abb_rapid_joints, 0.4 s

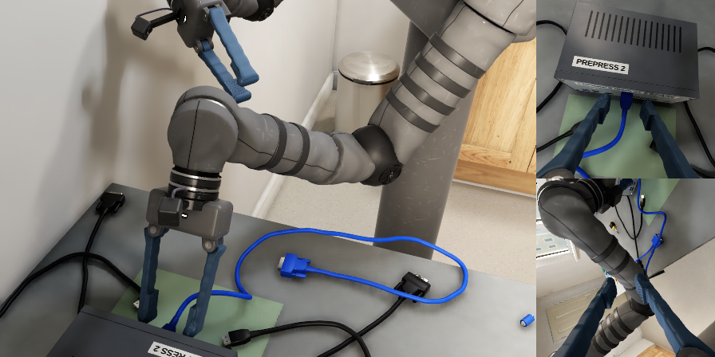R joints 47 7 -44 94 120 -97 -107, 430 167 238, -33 82 -47, 18 -44 -88, 30. L joints 26 -3 17 100 9 -118 70, 579 442 68, 29 45 -84, 84 -54 0, 48. Camera 561 919 664, -17 -76 -62, -98 22 0
T_ROB_R: MoveAbsJ [47.2,7.1,-43.9,94.5,120.1,-97.1,-107.2], vmax, fine, tool0;
T_ROB_R: g_MoveTo 30.0;
T_ROB_L: MoveAbsJ [26.1,-2.9,16.8,99.6,9.2,-118.0,69.7], vmax, fine, tool0;
T_ROB_L: g_MoveTo 48.4;

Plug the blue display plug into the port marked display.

T_ROB_L: MoveAbsJ [28.5,-7.7,17.6,107.1,8.7,-127.5,69.1], vmax, fine, tool0;
